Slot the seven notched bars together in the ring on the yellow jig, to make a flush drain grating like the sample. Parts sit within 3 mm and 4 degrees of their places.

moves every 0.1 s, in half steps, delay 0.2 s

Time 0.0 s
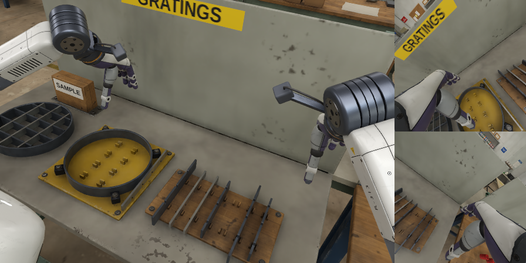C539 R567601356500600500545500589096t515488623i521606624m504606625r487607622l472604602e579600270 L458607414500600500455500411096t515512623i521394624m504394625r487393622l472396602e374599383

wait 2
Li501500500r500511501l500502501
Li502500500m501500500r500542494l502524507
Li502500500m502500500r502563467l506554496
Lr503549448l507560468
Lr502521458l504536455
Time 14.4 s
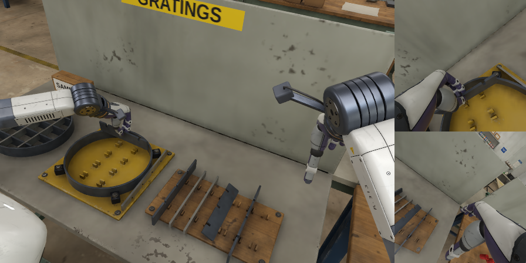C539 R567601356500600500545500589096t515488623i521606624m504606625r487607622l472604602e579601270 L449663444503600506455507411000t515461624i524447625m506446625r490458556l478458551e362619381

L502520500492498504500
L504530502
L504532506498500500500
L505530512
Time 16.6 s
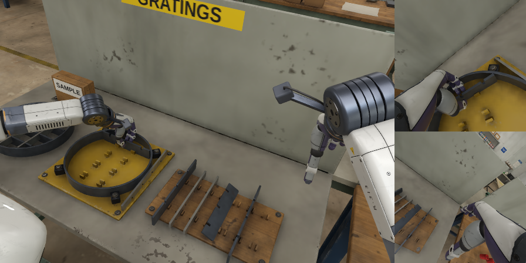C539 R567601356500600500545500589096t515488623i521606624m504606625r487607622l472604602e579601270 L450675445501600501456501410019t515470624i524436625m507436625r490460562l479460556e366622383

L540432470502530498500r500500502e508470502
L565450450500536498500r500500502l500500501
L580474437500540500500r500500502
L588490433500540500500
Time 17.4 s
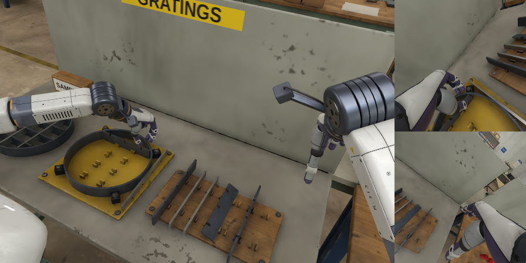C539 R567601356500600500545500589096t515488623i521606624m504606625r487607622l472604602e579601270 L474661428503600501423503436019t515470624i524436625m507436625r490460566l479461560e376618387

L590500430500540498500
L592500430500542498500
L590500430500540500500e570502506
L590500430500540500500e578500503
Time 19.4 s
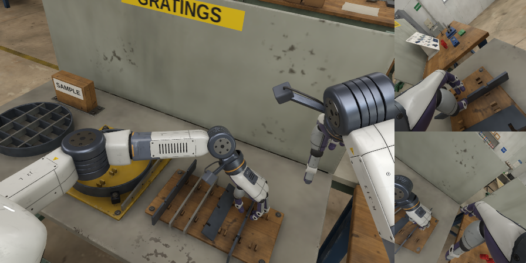C539 R567601356500600500545500589096t515488623i521606624m504606625r487607622l472604602e579601270 L547669372504600498411505545019t515470624i524436625m507436625r490460566l479461560e444626376

L502522500
L502540500
L502546500
L500538500t500496500i500504500m500505500
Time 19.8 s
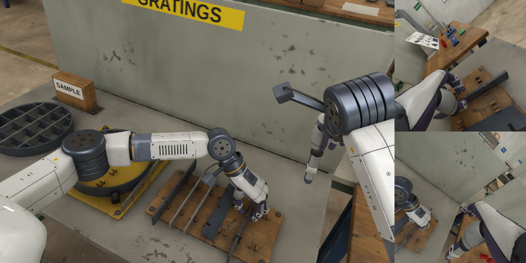C539 R567601356500600500545500589096t515488623i521606624m504606625r487607622l472604602e579601270 L547673372504600498411505545019t515470624i524436625m507436625r490460566l479461560e445629376

L500524500
L500510500i500504500m500505500
L500504500t500497500i500504500m500505500
Lt500497500i500504500m500505500
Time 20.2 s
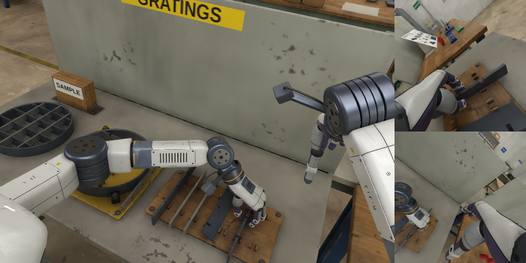C539 R567601356500600500545500589096t515488623i521606624m504606625r487607622l472604602e579601270 L547678372504600498411505545011t515467624i524440625m507441625r490460566l479461560e445632376

Lt500497500i500504500m500505500
Lt500497500i500504500m500501499
Lt500496500i500505500m500500499
Lt499500500i500502500m500501499
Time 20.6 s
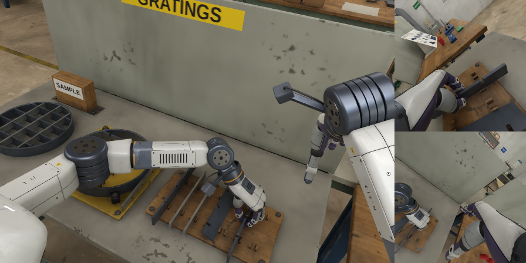C539 R567601356500600500545500589096t515488623i521606624m504606625r487607622l472604602e579601270 L548679372504600498411505545004t515464624i524445625m507445626r490460566l479461560e445632376

Lt500493497i498503498m499506498r500500499l500500499
Lt501484494i497507496m499510496r500500497l500500497
Lt503478491i497510496m499511495l501500497
L500488500i498510496r500500497
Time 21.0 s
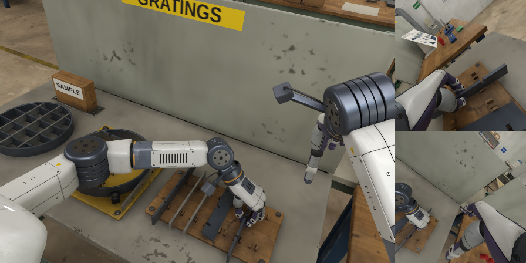C539 R567601356500600500545500589096t515488623i521606624m504606625r487607622l472604602e579601270 L547679372504600498411505545002t515463624i523446625m506446625r490460565l478461558e445632376

L500470500r500500497l501499498
L500440500500498498500t502480492l501500498
L496414500500496500500r500500497l500500498e494448506
L481404511500488500500l500500498e471440516
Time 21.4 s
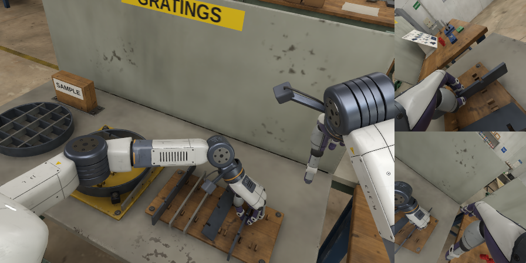C539 R567601356500600500545500589096t515488623i521606624m504606625r487607622l472604602e579601270 L548674372505600498411505545001t515462624i523446625m507446625r490460561l479460555e444630376

L453416525500474500500r500499497l500500498e438444534
L426444541500464500500e409456546
L409470550500460498500l500499498e391464547
L401490552500460500500e386474539
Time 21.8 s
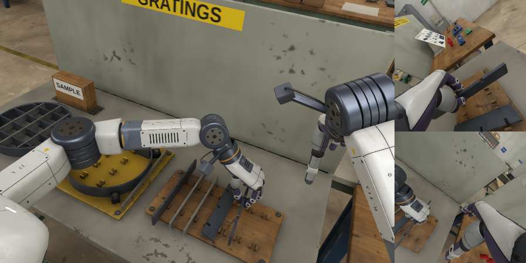C539 R567601356500600500545500589096t515488623i521606624m504606625r487607622l472604602e579601270 L540658377505600499405505530001t515462624i523446625m507446625r490460558l479460553e434619382

L401496552498462500500r499499499e388474529
L405494552500462500500
L405496552500462500500r500499499l500499499
L405496552500460500500
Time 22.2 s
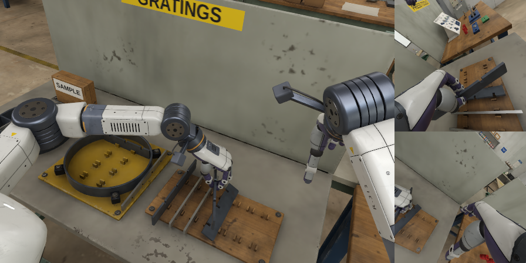C539 R567601356500600500545500589096t515488623i521606624m504606625r487607622l472604602e579601270 L520657387506600500400506503001t515462624i523446625m507447625r490459557l478459552e411613388

L403498552500460500500
L403496552500462500500r499498499e410486495
L403496552500462500500e409484489
L403496554500460500500
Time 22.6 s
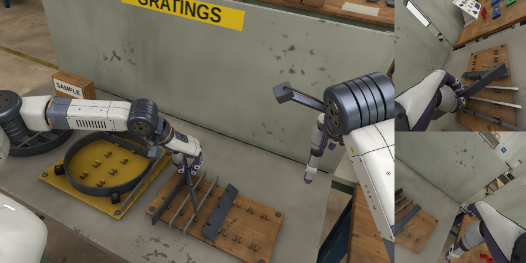C539 R567601356500600500545500589096t515488623i521606624m504606625r487607622l472604602e579601270 L500657398506600502403506476001t515462624i523446625m507447625r490458556l478458551e391611389

L405498552500460502500
L405496552500462502500
L405496552500462500500
L403498552500460500500e428498474
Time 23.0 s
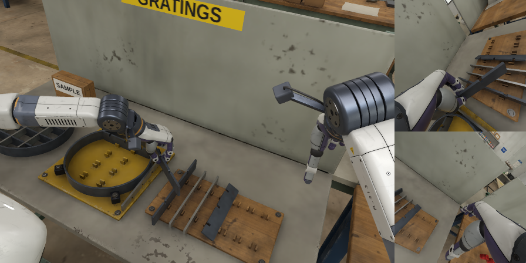C539 R567601356500600500545500589096t515488623i521606624m504606625r487607622l472604602e579601270 L480657409506600504414507450001t515462624i523446625m507447625r489457556l478458551e374610385

L403496552500460500500
L405496552500462502500
L405498552500462502500
L409508550500462500500
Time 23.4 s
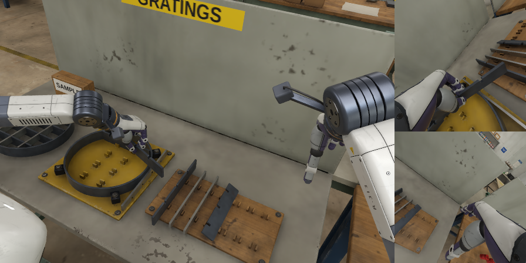C539 R567601356500600500545500589096t515488623i521606624m504606625r487607622l472604602e579601270 L460657420505600505431507428001t515462624i523446625m507447625r489457556l478458551e360611380

L417522545500462500500e457512477
L438536532500470500500e475510485
L465540518502480502500
L486532507502490502500
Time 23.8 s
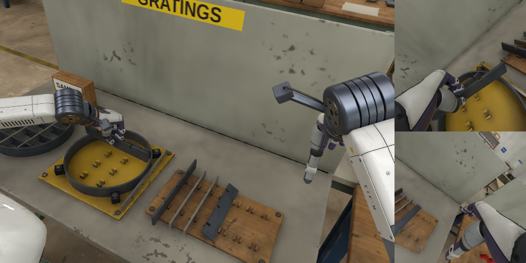C539 R567601356500600500545500589096t515488623i521606624m504606625r487607622l472604602e579601270 L444661429504600506451507413001t515462624i523446625m507447625r489457556l478458551e351614375

hold
L500500500
hold
hold
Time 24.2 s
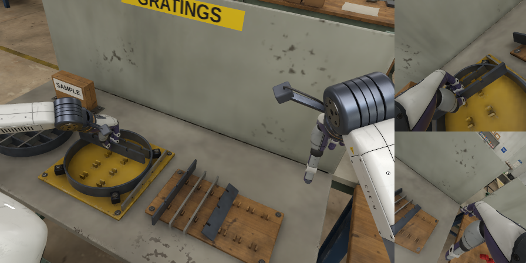C539 R567601356500600500545500589096t515488623i521606624m504606625r487607622l472604602e579601270 L442666430503600507455507411001t515462624i523446625m507447625r489457556l478458551e351616375

L502502498500502502500
L504510498498504506500
L504522500
L504530504500502502500
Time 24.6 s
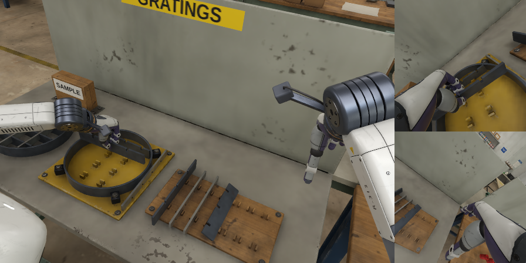C539 R567601356500600500545500589096t515488623i521606624m504606625r487607622l472604602e579601270 L442667430501600506454506412001t515462624i523446625m507447625r489457556l478458551e352616376

L507530512
L509526517
L507524514
L504522506i499508496
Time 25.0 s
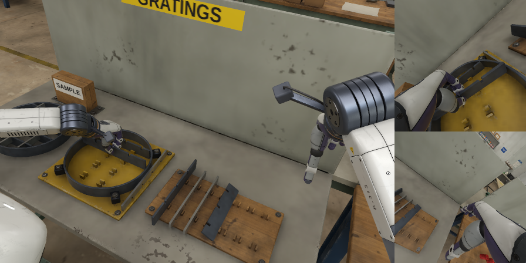C539 R567601356500600500545500589096t515488623i521606624m504606625r487607622l472604602e579601270 L443674432500600506453505412001t515462624i523446625m507447625r489457556l478458551e354618377

L500518500
L500516498
L500508498
hold
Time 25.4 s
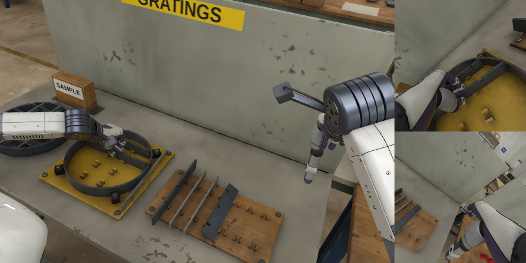C539 R567601356500600500545500589096t515488623i521606624m504606625r487607622l472604602e579601270 L444678433500600506453506412001t516462624i524446625m507446625r489457556l478458551e355619378

hold
L500500498t500490496i499504498m499506497
Lt500501500i500501500m500501500
Lt500502500i500498500m500498500
Lt500504500i500496500m500496500
Lt500507500i500493500m500491499r500501502l500501501
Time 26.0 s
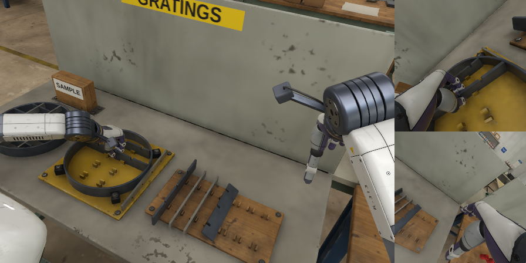C539 R567601356500600500545500589096t515488623i521606624m504606625r487607622l472604602e579601270 L444679433500600506453506412003t515463624i525445625m507446626r489457556l478458551e355620378

Lt500505500i500493500m500492499r501504504l501502505
Li499496500m500495500r500501505l500501504
L498488502t500510501i499489501m499489501r500501503l501502504
L498468500t500514501i500486501m499487501r500499504l501501504
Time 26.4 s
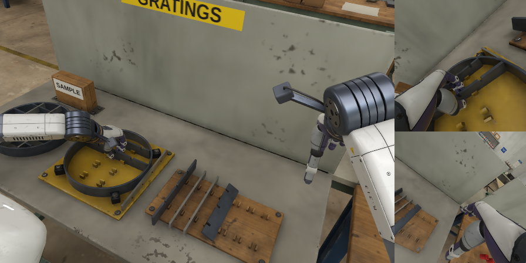C539 R567601356500600500545500589096t515488623i521606624m504606625r487607622l472604602e579601270 L444679432500600506453506412017t515469624i524438625m507437625r490459559l478460554e355620378

L502440498500504500500i500489500l501501504e498474496
L510418495500512500500r500499503e496466494
L527416486500522502500r500500502
L552434469498534502500
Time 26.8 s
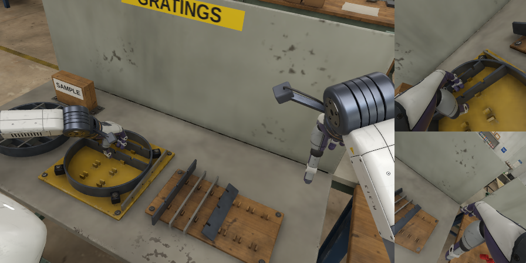C539 R567601356500600500545500589096t515488623i521606624m504606625r487607622l472604602e579601270 L444671432501600506451506413043t515482625i524424625m506424626r490459563l479461559e354615377

L575460455498540502500r500501501
L587482447498542502500r500501501
L589494445498540502500e553486523
L591498444498540502500
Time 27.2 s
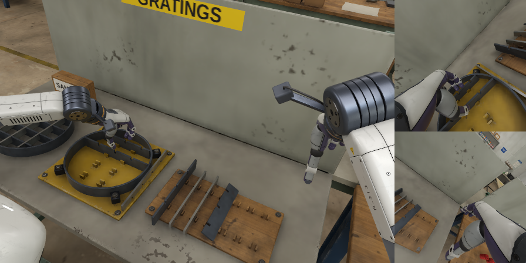C539 R567601356500600500545500589096t515488623i521606624m504606625r487607622l472604602e579601270 L455659426501600506432504427045t515483625i524424625m506423626r490459565l479461559e361612380

L589500447498540502500
L591500446498540502500
L589500447498540502500e569496520
L591500444498542502500e575496517
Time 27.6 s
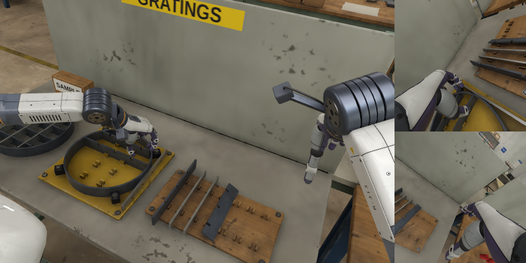C539 R567601356500600500545500589096t515488623i521606624m504606625r487607622l472604602e579601270 L474658414500600504414502449045t515483625i524424625m506423626r490460566l479461559e373610385

L591500444498542500500e579500515
L589500445498540500500
L589500447498540502500
L591500444498540502500
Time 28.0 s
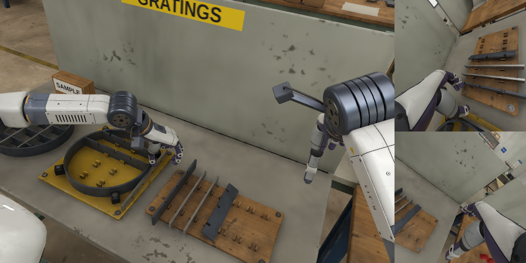C539 R567601356500600500545500589096t515488623i521606624m504606625r487607622l472604602e579601270 L492658403499600503403500476045t515483625i524424625m506423626r490460566l479461559e389610388

L591502444498540502500e590510499
L589500445498540500500e598512494
L589504447498540500500e597516488
L589510447498540502500
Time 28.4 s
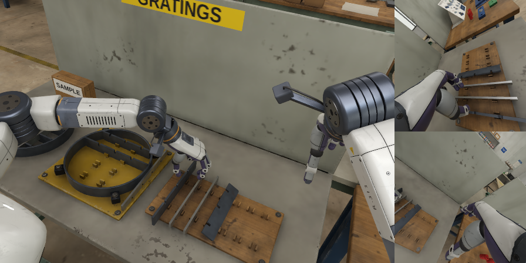C539 R567601356500600500545500589096t515488623i521606624m504606625r487607622l472604602e579601270 L511659392498600502400498504045t515483625i524424625m506423626r490460566l479461559e408613388

L577530453498540502500
L558556464498538502500
L533568478500532500500
L513562491500522500500
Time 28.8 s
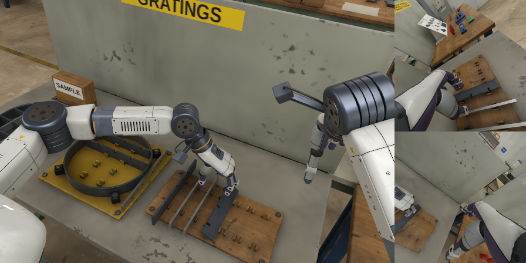C539 R567601356500600500545500589096t515488623i521606624m504606625r487607622l472604602e579601270 L528662382497600501405497532045t515483625i524424625m506423626r490460566l479461559e427620385

L502542500500512500500
L500520500
hold
hold
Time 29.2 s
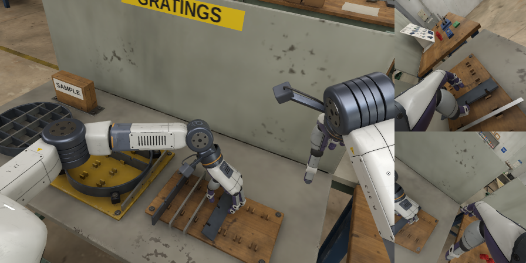C539 R567601356500600500545500589096t515488623i521606624m504606625r487607622l472604602e579601270 L530673380497600501411496545045t515483625i524424625m506423626r490460566l479461559e431626383

hold
L500510502
L500520500e498502500
L500528500
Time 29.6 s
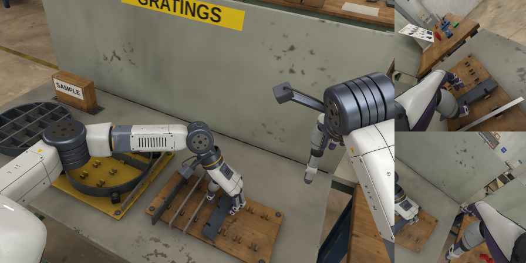C539 R567601356500600500545500589096t515488623i521606624m504606625r487607622l472604602e579601270 L531674380497600501411496545045t515483625i524424625m506423626r490460566l479461559e431626383

L500528500
L500526500
L500522500t500495499i500504500m500504499
L502514500t500493499i500502500
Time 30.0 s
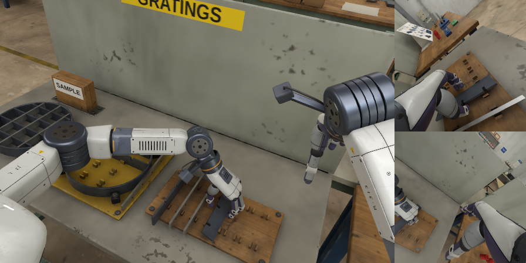C539 R567601356500600500545500589096t515488623i521606624m504606625r487607622l472604602e579601270 L531679380497600501411496545045t515483625i524424625m506423626r490460566l479461559e431628383

Lt500496500i500503500
Lt500494499i500503500m500503499
L502500498502500502500t501488497i499506499m500506498r500500497l500500498
L504498498504500508500t501484496i499507498m500508498l501500497
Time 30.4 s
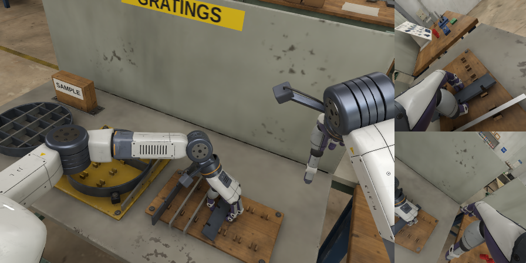C539 R567601356500600500545500589096t515488623i521606624m504606625r487607622l472604602e579601270 L531681380497600501411496545036t515478624i524427625m506427625r490460566l479461559e432630383

L506496498507500512500m500506499r500500497
L506498498507500516500t501488497i500506499m500505499r500500497l501499497
L506498498507500516500t500493499i500506500m500508498
L504498498507500516500t499497500r500500497l500500498
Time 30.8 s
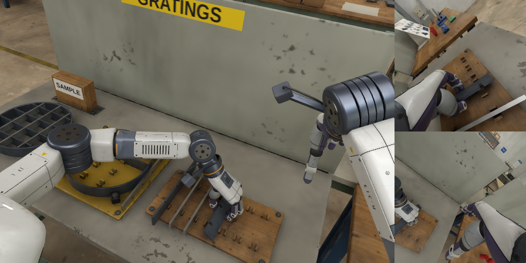C539 R567601356500600500545500589096t515488623i521606624m504606625r487607622l472604602e579601270 L531681380491600504411490545017t516465621i523433623m506433623r490460562l479461556e436627381

L504496498509500513500i499505499m500507498r500500497l500500498
L506496498509500513500t499502501i500501500m500502500l500500498
L506496498507500514500t500499501i500502500m500503500r500499498l500499498
L506498496t500499501m500501501
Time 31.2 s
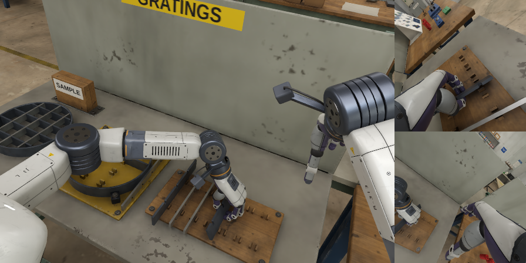C539 R567601356500600500545500589096t515488623i521606624m504606625r487607622l472604602e579601270 L532681380481598509413479544009t515463621i523439623m506439623r490460559l479461553e442624378

L504498498t501494499i500503500m500503500l500499499
L502498498498500494500t501490497i500505499m500505499r499499499l500499499
L502496500495500488500t501490496i499505499m500506498
L500494500491500481500t501489495i499506498m499507497r500499499l500499500
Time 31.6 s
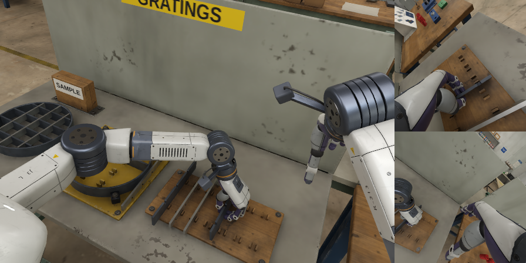C539 R567601356500600500545500589096t515488623i521606624m504606625r487607622l472604602e579601270 L533680379476597511414474543005t516461622i523440624m506440624r490459557l479459552e444623377

L502492500489500477500t501490496i499506498r500499499l500499500e463512522
L500494500489500477500i499507498
L500494500489500479500t501490496i499508497m500509496r500499499
L498494500489500479500t501489496i499509498m500509497
